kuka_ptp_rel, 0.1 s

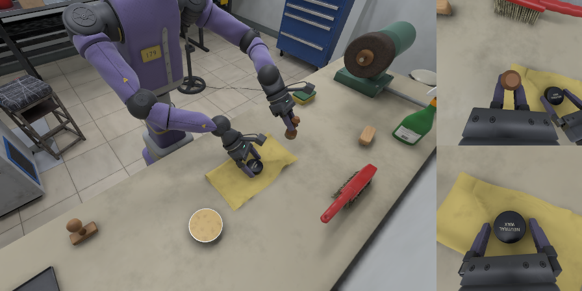R joints 57 0 -81 53 26 -38 -138, 481 80 841, 60 33 -73, 49 -87 1, 68. L joints 47 48 -52 95 28 -62 -127, 486 235 931, 68 10 -73, 15 -99 1, 15. Torso joints 403. Camera 727 -277 1414, -51 42 -75, 63 77 1

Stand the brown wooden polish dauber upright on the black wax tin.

R: PTP_REL {A1 0.48, A2 2.32, A3 0.34, A4 5.04, A5 -0.22, A6 -3.00, A7 1.10}
R: GRIP(68.0)
L: PTP_REL {A1 0.00, A2 -0.14, A3 -0.05, A4 0.11, A5 -0.17, A6 -0.18, A7 0.16}
L: GRIP(7.3)
